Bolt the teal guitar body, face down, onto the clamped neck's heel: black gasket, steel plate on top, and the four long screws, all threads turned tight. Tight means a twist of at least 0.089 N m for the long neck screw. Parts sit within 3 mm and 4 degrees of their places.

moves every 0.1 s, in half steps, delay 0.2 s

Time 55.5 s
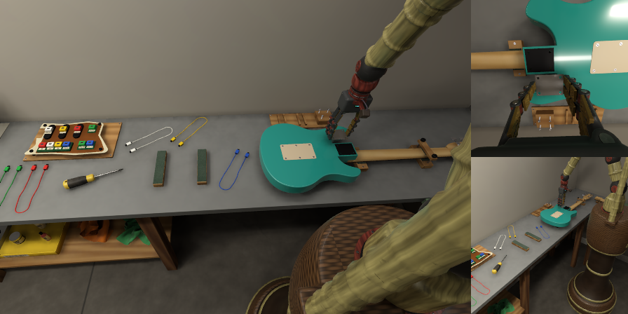C552 R606677425500600501400500491063e600521366

R509508463500500500500
R504508468
R500504478
R500498492
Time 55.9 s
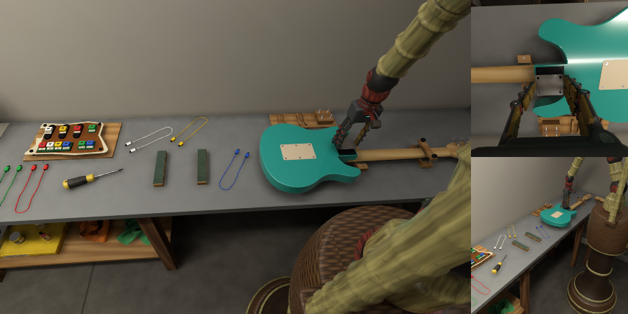C552 R613680415500600500400500491063e604520363

hold
hold
hold
hold
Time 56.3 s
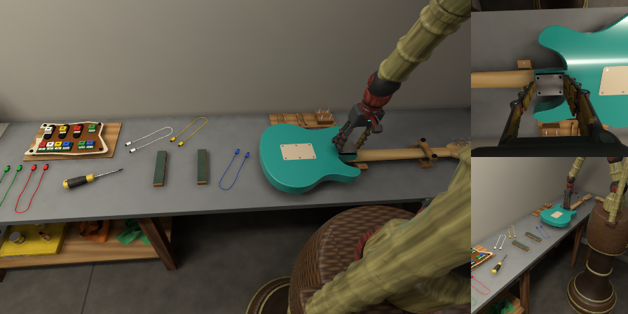C552 R613681412500600500400500491063e604520363

hold
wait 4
R498498500
hold
hold
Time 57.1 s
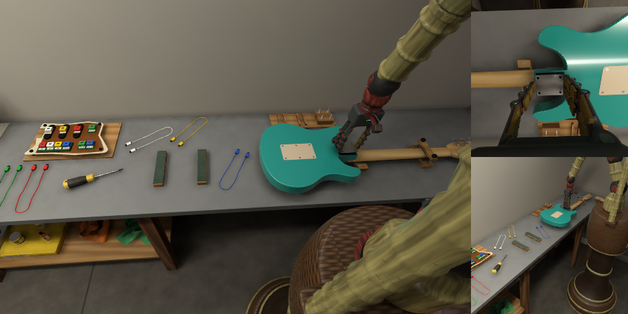C552 R613681412500600500400500491063e604520363

hold
R499498496
R497500495
R496502497
R498504498
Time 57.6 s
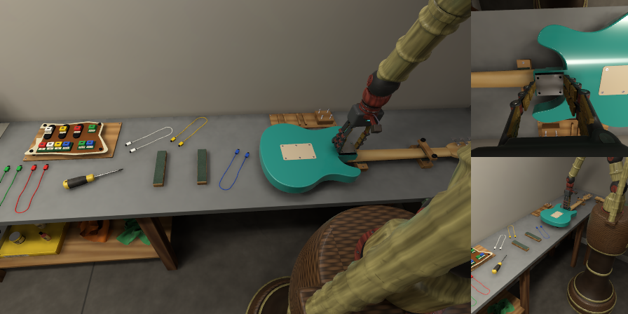C552 R613681412500600500400500491063e604520363

hold
hold
hold
hold
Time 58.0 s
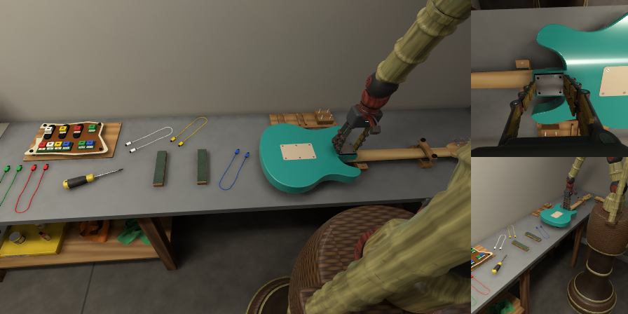C552 R612682412500600500400500491063e604521363

hold
R500498498
hold
hold
hold
hold
R500496498500500500510
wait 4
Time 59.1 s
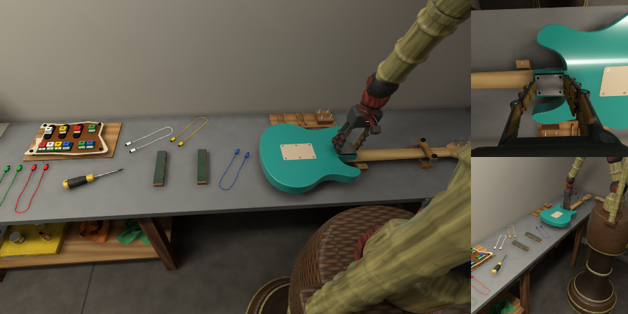C552 R613682412500600500400500491063e604521364

hold
R500494498500500500504
R500484500
R499470504500500500507
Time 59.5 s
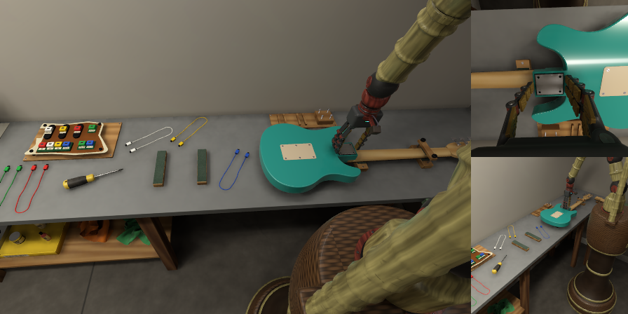C552 R613682412500600500400500491074e604521363

R498456508
R498448508500500500506
R497454506
R497468504
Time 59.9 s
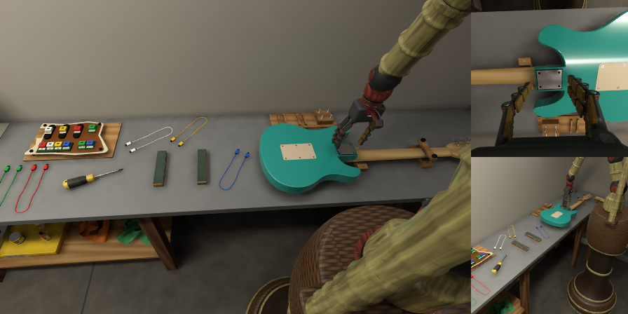C552 R612675414500600500400500491084e603517361

R500484502
hold
hold
hold
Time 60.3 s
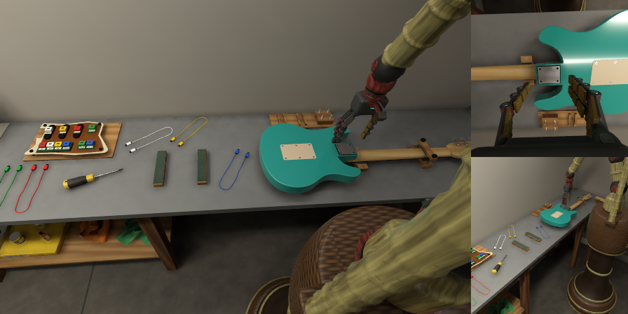C552 R612670415500600500400500491087e602513358

hold
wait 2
R497496516500500500493
R490496539500500500478
R485498568
